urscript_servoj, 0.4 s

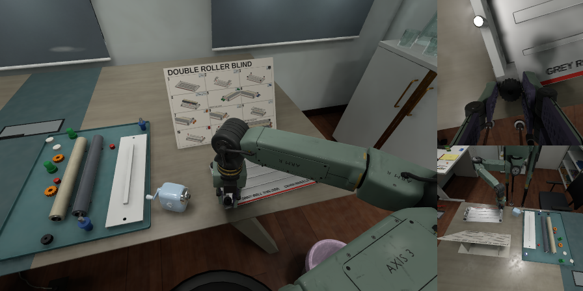R joints 69 97 -92 134 -86 83 62, 573 -15 788, 0 0 -100, 5 -100 0, 29. Torso joints 611. Base. Head 2 45. Camera 237 3 1343, 71 2 -70, 3 -100 0
servoj([1.2079, 1.6988, -1.6095, 2.3352, -1.5044, 1.4558, 1.0754])
rq_move(194)
set_torso([0.611])
set_base([0.000, 0.000, 0.0000])
set_head([0.0313, 0.7801])

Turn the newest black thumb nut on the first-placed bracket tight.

servoj([1.2091, 1.6883, -1.6033, 2.3353, -1.5086, 1.4667, 0.4331])
rq_move(192)
set_head([0.0335, 0.7812])
